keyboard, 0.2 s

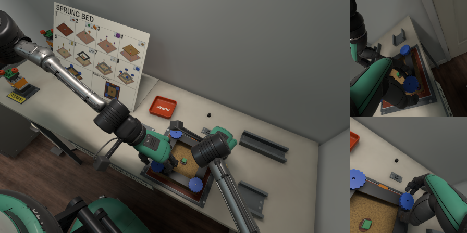R 138 547 247, 0 100 -1, 59 0 81, 50, tips 15 14 124, 24 79 126, 6 79 125, -10 40 62, -21 39 56. L -32 546 191, -1 100 0, -96 0 27, 49, tips 15 -15 125, 24 -79 125, 6 -79 126, -9 -40 61, -21 -39 56. Base. Camera 603, 3 83 56, 100 -4 0

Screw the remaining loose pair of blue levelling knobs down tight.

R> q18 ring 0 1 2 L> q18 ring 0 0 1
